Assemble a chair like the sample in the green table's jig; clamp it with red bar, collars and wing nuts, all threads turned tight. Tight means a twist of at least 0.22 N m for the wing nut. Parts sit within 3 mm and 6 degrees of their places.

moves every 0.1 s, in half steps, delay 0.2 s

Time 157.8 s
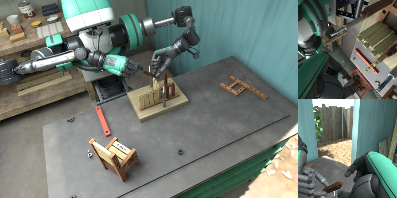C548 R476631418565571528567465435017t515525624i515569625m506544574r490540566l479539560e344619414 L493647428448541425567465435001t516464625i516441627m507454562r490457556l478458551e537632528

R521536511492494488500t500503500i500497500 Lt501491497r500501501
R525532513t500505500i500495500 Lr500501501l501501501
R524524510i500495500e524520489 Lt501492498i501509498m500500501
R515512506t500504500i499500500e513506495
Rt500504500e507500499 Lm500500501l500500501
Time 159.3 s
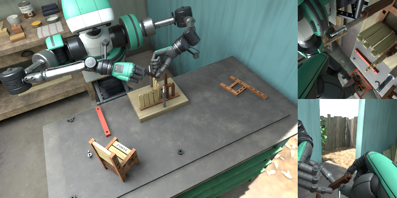C548 R482641421570566527566455440003t516537624i515567626m506544574r490540566l479539560e348627410 L493647428448541425567465435002t516465625i515440627m507456566r490458559l478459553e537632527

Rt499503500 Lt500502500i499498500
Rt500501500i500498500 Lt500505500i499494500m500500501r500500501l500500501
Rt500504499i500493499m500500499l500500499 Lt500509500i499492499m500501503r500502503l501502503
Rt500502500i500497500m500499500l500499500 Lt500506500i500494499m500501505r500502504
Ri500495500m500500501 Li500497499m500501505l501501503
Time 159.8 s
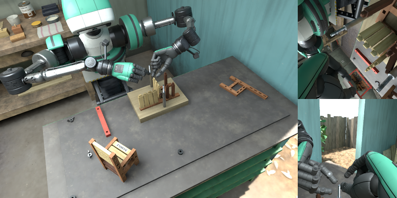C548 R482641421570566527566455440000t515541624i515567626m506544574r490540566l479539560e348627410 L493647428448541425567465435007t515468625i515437627m507456566r490458559l478459553e537632527

Ri500496500m500500501 Lm499500505r500501503
Ri500494500 Li500501500m499500502r500500502l500500502
Ri501494500 Li500501500m500500502r500500502l500500502
Ri501495500 L503496503r500500502
Ri501494500 L507494509r500500502l500500502
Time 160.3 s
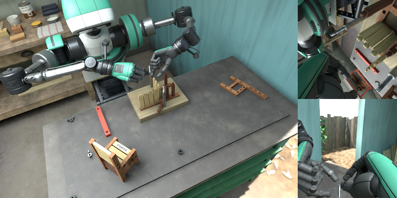C548 R482641421570566527566455440000t515543624i516559626m506543575r490540566l479539560e348627410 L493647428448541425567465435015t515474625i515431626m506457573r490460564l479461557e537632527

Rl500501500 L512490518l500500501
Rt501506498i501493497m500500499l500501499 L514488523
Rt501512496i502488495m500500497r500500497l501500498 L516486524
Rt501506498i501495498l501500497 L515486522
Rm500500497r500500497 L509492515
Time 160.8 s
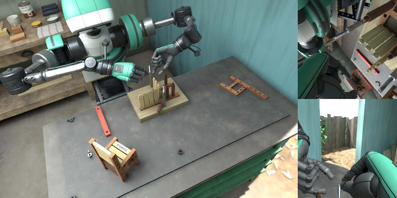C548 R482641421570566527566455440000t515542625i517553626m506543575r490540566l479539559e348627410 L495645431448541425567465435015t515474625i515432626m507457574r490460566l478461560e537633530

Rt500504499i500496499m500500497r500500497l500500498
Rm500500497r500501498l500501498
Rm500500497
R500498500t501504498
R503496497502498501500t501498499i501500499m500500501r500500501l500500501 L500498500
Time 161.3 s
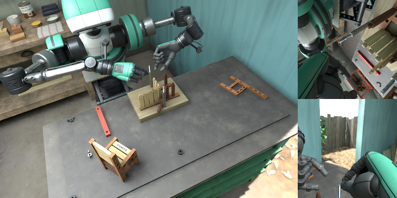C548 R482641421570566527566455440000t515543624i516554626m506543570r490540562l479539556e348627410 L497644434448541425567465435015t515474625i515432626m507457574r490460566l478461560e537634532

R511500490502496505500t500489500i499509500m500500504r500500502l500500502
R527530479505492513500t500483500i499515500m500500506
R538564468508488521500t500485500r500500502l500500502
R540588463509486530500i499508500r500500502e560504491
R535596465508484536500l500500502e565536485
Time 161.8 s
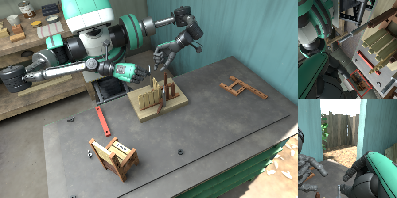C548 R485642419567568530569459441003t515534624i516561626m506543572r490541563l479540557e351624410 L497643434448541425567465435015t515474625i515432626m507457574r490460566l478461560e537634532

R531604474510480542500r500500502
R527608477512478542500l500499501
R525604483511480540500
R523596488509482534500
R513574499504490521500e550524506
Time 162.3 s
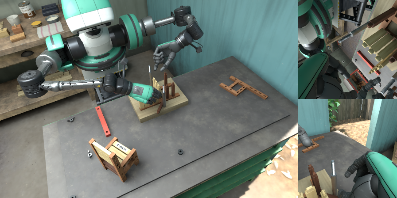C548 R492668412536581546587489451016t515525624i515569626m506544574r490541565l478540559e368633407 L497644434448541425567465435015t515474625i515432626m507457574r490460566l478461560e536634532

R505550509500496509500
R499522508
hold
hold
hold
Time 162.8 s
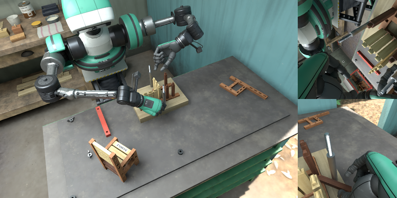C548 R494685412518583552591506459017t515525624i515569626m506544574r490541566l478539559e379640408 L497643434448541425567465435015t515474625i515432626m507457574r490460566l478461560e536633532

R502514501
R504528502t500502500i500497500
R503534503t500504500i500495500
R501528503i500494500
R500518500t500503501i500494500
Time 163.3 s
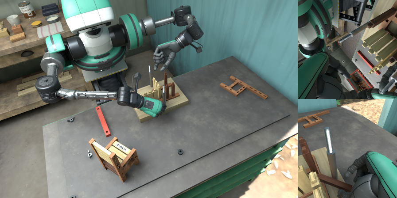C548 R495686412518584552591506459016t515525624i515569626m506544574r490541566l478539559e379642408 L497643434448541425567465435015t515474625i515432626m507457574r490460566l478461560e536633532

Rt500503501i501494500
Rt500504500i501494500
Rt500506500i501494500
Rt499506500i500494500
Rt499506499i500493499
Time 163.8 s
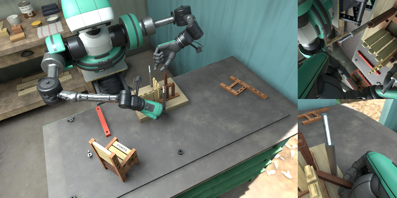C548 R495691412518584552591506459008t515529625i516560626m506543574r490541566l478539559e380644408 L497643434448541425567465435015t515474625i515432626m507457574r490460566l478461560e536633532

Rt500507498i501491497m500500499
R498500499t501514495i503485494m500500497r500500497l501500498
R492496492t502519493i504479491
R485490480i504480491m500500497l501501497 L498498499t500502500i500499500
R476478465t501513496i502486495m500500497r500500497 L494486498499500502500
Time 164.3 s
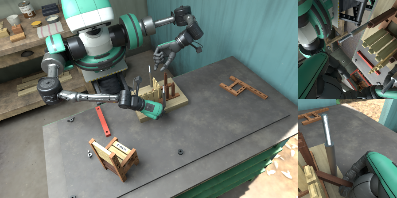C548 R495691412518584552591505459002t515533625i516557627m506544574r490541566l478539559e380644408 L497644434448541425567465435015t515474625i515432626m507457574r490460566l478461560e536633532

R471470457t501508498i502491497m500500497l501500498 L485474489500498504500
R476462465t501509497m500500497r499500497l500500498 L463468471505496509500
R482456477m500500497r499500497l500500498e486478498 L438472451509494515500
R476438479503502499500m500500497l500500498e479470498 L424474439511494520500
R462422473506504496500m500500497r500501497l500501498e464474497 L419474435509492524500e495486437
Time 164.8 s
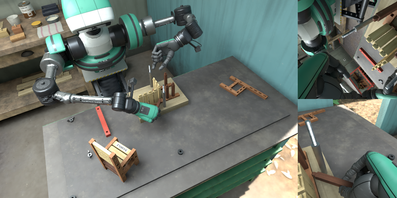C548 R490686405519584552591505459002t515533625i517556626m506544568r490540561l479540555e375643407 L494639431448540425569468435017t515476625i515431626m507457574r490460566l478461560e536631530

R440416467516506487500e437492494 L415470435509492524500e500502430
R421422466528510481500m500501498l500501498e417510497 L414472437509492524500e496514429
R409434463535514476500i501490496m500501498r500501499l500501499e402526501 L418476438508492523500e492516429
R405434463536516472500t501512496i501488495l500501499e399530506 L428476440506492522500e488512436
R404438465537516470500t502514496i502487495r500502499e402534514 L445482456505494518500e489510450
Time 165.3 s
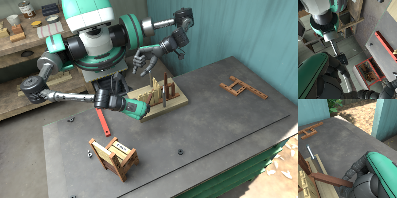C548 R479668398527576559589503455002t515533624i517556626m506544564r490541557l478541552e363640406 L474633416445538425577488437017t515476625i515431626m507457574r490460566l478461560e535629512

R407438468535516469500t502516495i502485494e408532521 L464488471503496512500e493508466
R412440471532514470500t503518494i503484493e420526524 L481490488e496504485
R422448475529512473500t503519493i503482492
R442460479523510482500
R463474486516508487500i503482493e472524514
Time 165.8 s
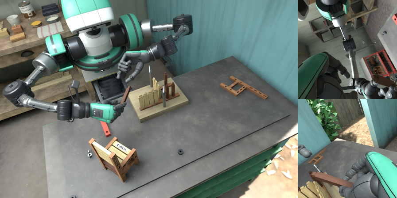C548 R458652390551549571582497443002t515533624i516556626m506545563r490543556l478542551e338647410 L461628405444534425580500440017t515476625i515431626m507457574r490460566l478461560e533631501

R483486495t503516495i503485494
Rt502510497i502490496
Rt502508498i502491497
Rt501508498i501491497
L498502499
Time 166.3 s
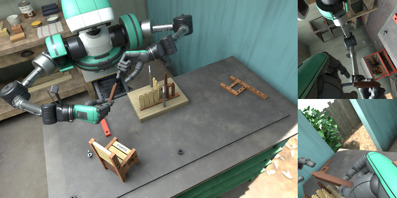C548 R448644387561531573578496437002t516533624i516556626m506545563r490543556l478542551e331651413 L461628405444534424580500440017t515476625i515431626m507457574r490460566l478461560e533631501

L488508493495502496500
L476514485492504492500
L470516478492502492500
L472516475493502495500t500495500i500504500
L476514474t500493500i500506500
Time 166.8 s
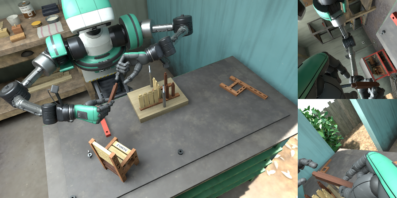C548 R448644387561531573578496437003t516533624i516556626m506545563r490543556l478542551e331651413 L459630404444533424579497439017t515476625i515431626m507457574r490460566l478461560e532631499

L483510479i500506500
L490506487t500494500i501506500
Lt500494500i501506500
Lt500494500i501506500
Lt500494500i500506500
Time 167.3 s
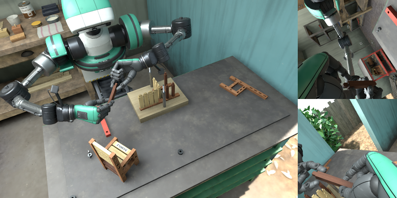C548 R448644387561531573578496437003t515533624i516556626m506545563r490543556l478542551e331651413 L453633398444532424579493439007t515469625i515437626m507457574r490460566l478461560e530631493

Lt500496499i500504499
Lt501492497i501509497m500500498r500499498l500500499
Lt501487495i502513495m500500497r500500497l501500497
Lt501486495i502513495m500500497
Lt501484495i502514495m500500497r500500497l501499497
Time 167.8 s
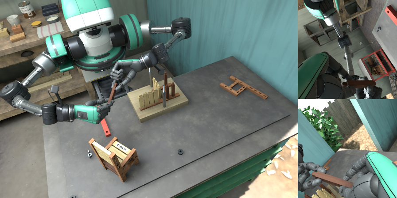C548 R448644387561531573578496437003t515533624i516556626m506545563r490543556l478542551e331651413 L453633398444532424579493439002t515466625i516441626m507457574r490460566l478461560e530631493

Lt501485495m500500497r500500497l501499497
Rt502507498i501494498 Lm500500497r500500497
Rt500502499i500498499 Lm500500497r500500497l500500498
Rt500499500i500501500
Rt500499500i500501500 Lm500500497r500499497l500500498
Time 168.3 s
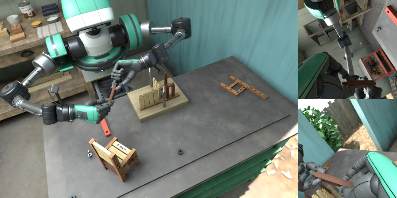C548 R448644387561531573578496437003t515533624i516556626m506545563r490543556l478542551e332651413 L453633398444532424579493439000t515465625i516442626m507457569r490460561l479460555e530631493

Rt500498500i500502500
Rt500497500i500502500 Lm500500497l500499498
Rt500495500i499507500m500500502r500499501l500499501 Lm500499498r499499499
Rt500494500i499509500r500499502l500500503
Rt500497500m500499507r500498506l500499504
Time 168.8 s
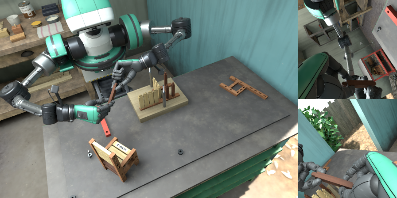C548 R448644387561531573578496437007t515530624i516559626m506545563r490543556l478542551e332651413 L453633398444532424579493439000t515465625i516442626m507456565r491459558l479460552e530631493

Rm500499504r500499504l501497504 Lm500499499r500499499l500499499
Rm500498505r500499507l501498505
Rm500499504r500499505
R498500499r500499503
R495498496r500500502l500500502
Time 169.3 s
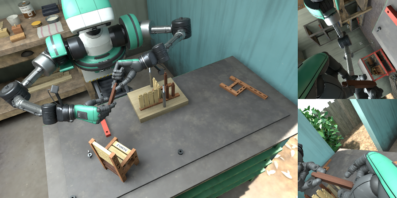C548 R448644387561531573578496437015t515525624i515568626m507543569r490541562l478539556e331651413 L453633398444532424579493439001t515465625i516442626m507455563r490458556l478458551e530631493

R492496492m500501502
R487492486
R481490479
R480488476m500500501
R483490479
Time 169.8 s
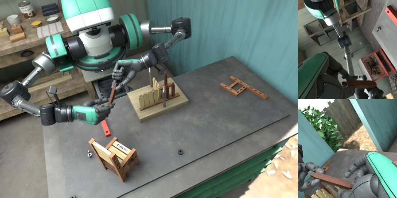C548 R446643385561531573578496437015t515525624i515568626m507543573r490540566l478539560e331651413 L453633398444532424579493439001t515465625i516442626m507455563r490458556l478458551e530631493

R490494489
hold
hold
hold
R490496489497500501500 L511490516503502497500
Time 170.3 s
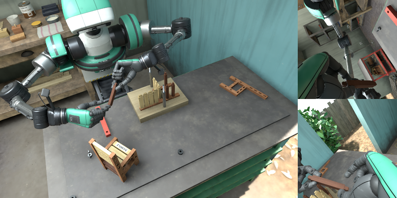C548 R443641381561531573578496437015t515525624i515568626m507543574r490540566l478539560e332651413 L453633398444532424579493439001t515465625i516442626m507455563r490458556l478458551e530631493

R479496478494500504500 L524482535509506493500
R470500474486500513500 L544470558516512489500
R465508474475500522500 L560462578521516487500
R454514469467502531500 L572460590522518484500
R448518464460502537500 L575466594525520483500
R444520463457502538500 L578478592526522481500
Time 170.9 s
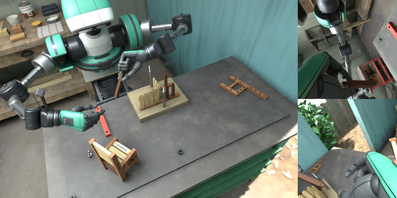C548 R437642376558543570578496438015t515525624i515568626m507543574r490540566l478539560e332648413 L461628409441543431574494433001t515465625i516442626m507455563r490458556l478458551e532627499

R448520464457500538500e491464507 L580492591527522477500
R454520469463502534500 L578514586527524473500
R463514475468502528500 L574538580529526469500
R473512482478500521500 L567560572530528465500
R481506488486500513500 L559576565531528463500
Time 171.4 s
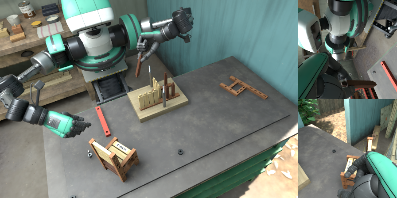C548 R425648367541576550578499438015t515525624i515568626m507543574r490540566l478539560e329640414 L479625431441564451562497421001t515465625i516442626m507455563r490458556l478458551e533624508

R492504494492500508500 L549592554528526466500e499488517
L538606543521520472500e498478525
L522612529513512484500e501492522
L511610516506506492500e507516514
L505590504e508526506
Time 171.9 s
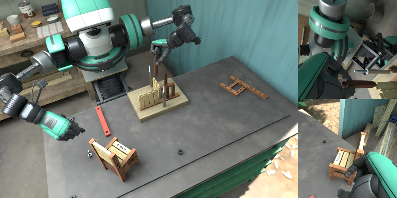C548 R419651363530588537578500437015t515525624i515568626m507543574r490540566l478539560e329638415 L495644448455587481543502410001t515465625i516442626m507455563r490458556l478458551e534623512

L500560500
L500530500
hold
hold
hold
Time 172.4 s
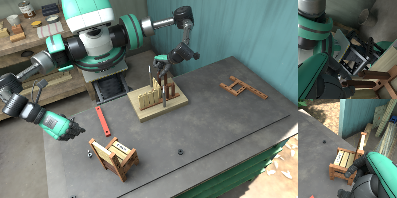C548 R419651363530588537578500437015t515525624i515568626m507543574r490540566l478539560e329638415 L498667450459590486539504408001t515465625i516442626m507455563r490458556l478458551e535627514

hold
hold
L501502503503500499500
L503506503503500497500
L504506502
hold
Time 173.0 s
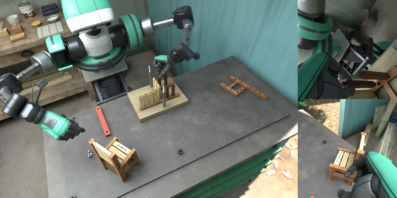C548 R419651363530588537578500437015t515525624i515568626m507543574r490540566l478539560e329638415 L498667451459590487539504408001t515465624i516442626m507455563r490458556l478458551e535627514

L502500501
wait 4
L499500502
L499502502
L499504502
L500506500
L500508500
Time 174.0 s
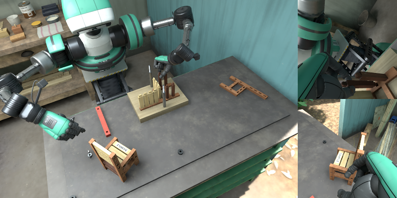C548 R419651363530588537578500437015t515525624i515568626m507543574r490540566l478539560e329638415 L498668451460591487540504408001t515465624i516442626m507455563r490458556l478458551e535627514

L500510500
L499510502
L499510502
L500510500
L500508500
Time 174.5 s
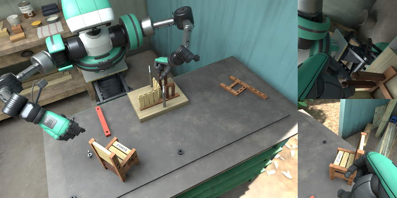C548 R419651363530588537578500437015t515525624i515568626m507543574r490540566l478539560e329638415 L498670451460591487540504408001t515465624i516442626m507455563r490458556l478458551e535627514

hold
hold
hold
R501494507497496501500t500495500i500505500 Lt501493498i501508497
R502494516495488502500t500494500i500506500 Lt500499500i500501500
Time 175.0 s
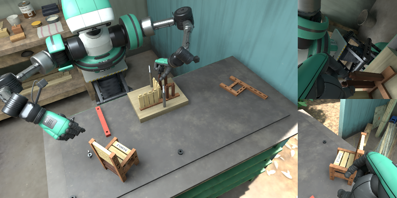C548 R419651363530588537578500437015t515525624i515568626m507543574r490540566l478539560e329638415 L498672451460591487540504408001t515464624i516442626m507455563r490458556l478458551e535628514

R506516537489474504500t500495500 Lt500501500i500499500
R508546558483460508500 Lt500502500i500498500
R509570574478448510500 Lt500502500i500498500
R510580583474440510500e486520507 L498496499t500503500i499497500
R510584587473436508500e483518510 L500478500t500505500i499495500m500502503r500500503l500501503
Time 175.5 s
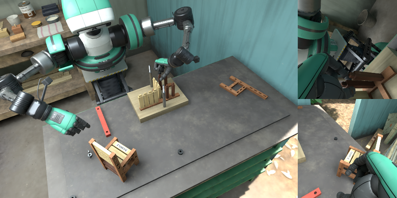C548 R420655370521591535587498451023t515520624i515574626m507543574r490540566l478539560e328640415 L498672451460591487540504408004t514466625i516440626m507455563r490458556l478458551e535628514

R509582589472436505500 L502456501t501501500i500499500m500501503r500501504
R507584590473436501500 L511434494501490498500t501505499i500495499m499501507r500503505l501502506
R506582587472438499500 L524424484501478498500t501509499i500491499r500501505l500501503
R504576580475444498500 L544446473501460498500t500515500i500486500m500500503r500501504
R505564570477452497500 L559478465501444498500t500517500i500483500m500500502r500499503l500500502
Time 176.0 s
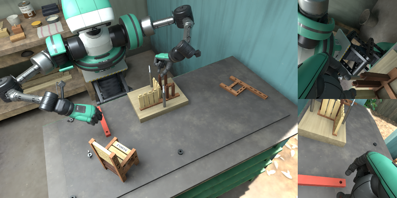C548 R421678393500599515599498510024t515520624i515574626m507543574r490540566l478539560e324645417 L500662450461591485544504410011t515472624i515435626m506456568r490460561l478460555e535625514

R504548552484464497500 L570500459501434498500t500518500i500483500m500500502r500500502
R503530534490476498500 L573504457501432498500t500518500i500482500m500500504r500500502
R502514516 L571504457501434498500t500516500i500485500l500500502
R500504504500496500500 L569504456501434498500t500510500
L569502456501432498500m500500501l501500501
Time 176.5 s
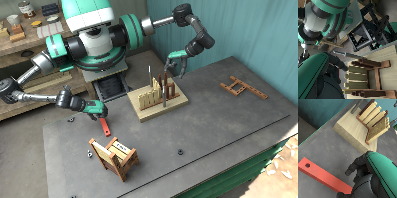C548 R422691406500600500591500542024t515520624i515574626m507543574r490540566l478539560e322650419 L514657441472592471578504438046t515495624i515411626m506456572r490460565l478460558e535625517

L569502456501432498500l501501501
L569504456500432496500
L568504453500434496500
L568504453500434496500
L569504456501432498500
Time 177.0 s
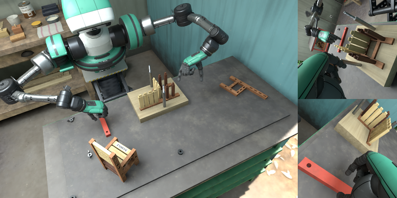C548 R422691406500600500590500543024t515520624i515574626m507543574r490540566l478539560e322650419 L533658429493592462600504492061t515505624i515402626m506456574r490460566l479461560e535626519

L569508467501432498500e503506508
L570514480501432498500
L569524502499432497500
L567532522499434497500
L567540538500434500500
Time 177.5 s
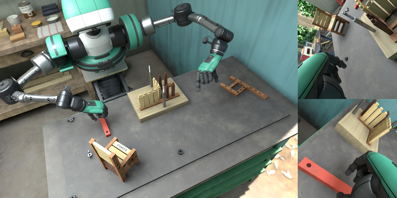C548 R422691406500600500590500543024t515520624i515574626m507543574r490540566l478539560e322651419 L553661420518593468584502554061t515505624i515402626m506456574r490460566l479461560e535626521

L568544545502434501500
L570544545502434501500
L570544545500434500500
L568544545500432500500
L570544545502432501500
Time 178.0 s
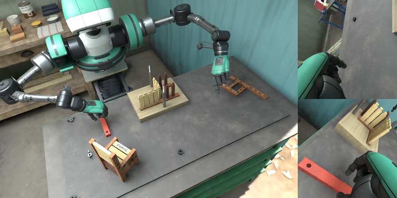C548 R422691406500600500590500543024t515520624i515574626m507543574r490540566l478539560e322651419 L569670429531593482545502589061t515505624i515402626m506456574r490460566l479461560e536633534

L570542545502434501500
L572542546502434501500
L572544546503432499500
L572542546503434499500
L565538541503440499500
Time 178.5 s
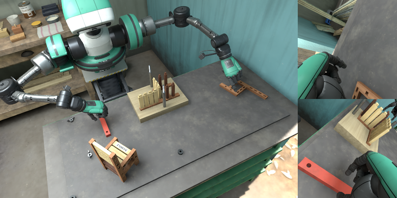C548 R422691406500600500590500543024t515520624i515574626m507543574r490540566l478539560e322651419 L588681441534594502488502599061t515505624i515402626m506456574r490460566l479461560e536638540

L555532535502450501500e505490478
L542524525502462501500e504494480
L527514518502476501500e503496484
L511506509501488498500
L503500503
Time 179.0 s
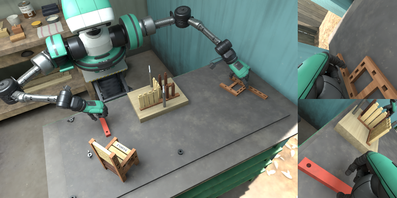C548 R422691406500600500590500543024t515520624i515574626m507543574r490540566l478539560e322650419 L603691451528594519443500582061t515505624i515402626m506456574r490460566l479461560e536637536

hold
hold
L498508495
L496518489
L496524489
L496524494t500497500i500502500
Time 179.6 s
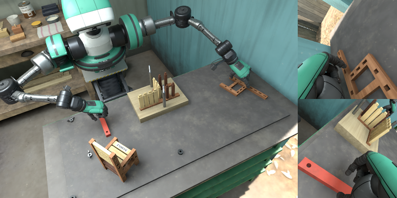C548 R422691406500600500590500543024t515520624i515574626m507543574r490540566l478539560e322650419 L604692452528594520439501579061t515505624i515402626m506456574r490460566l479461560e536636535

L497520497t500495500i500505500
L497518501
Lt500495500i500504500
Lt500495500i500504500
Lt500495500i500504500
